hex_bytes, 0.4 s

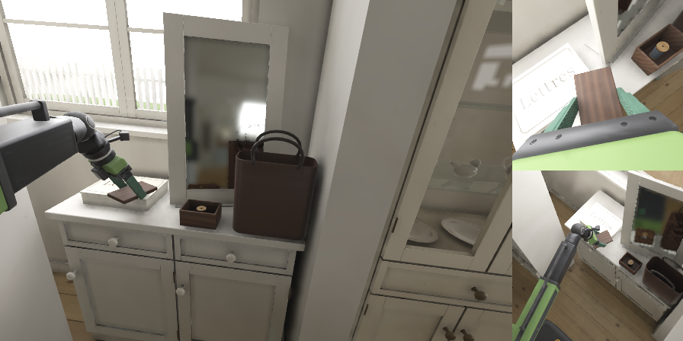R -376 375 702, 24 88 41, 87 -1 -50, 83. Camera 471, 3 36 93, 100 -8 0

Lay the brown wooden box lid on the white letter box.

9DB4838FCA557F53D954F
